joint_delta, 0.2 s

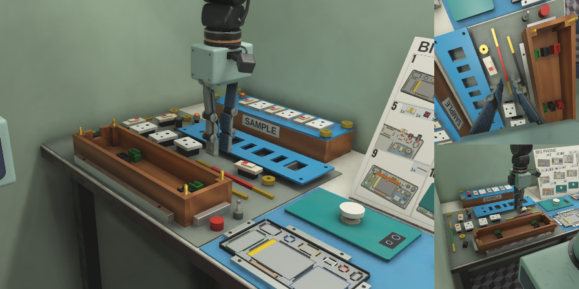R joints 20 40 19 109 -22 34 -76, 492 -31 867, -1 1 -100, -100 0 1, 21. Torso joints 392. Base. Camera -69 -619 1200, 64 67 -38, 73 -68 2

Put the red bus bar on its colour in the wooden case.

R494506493502495488507496 B500500500
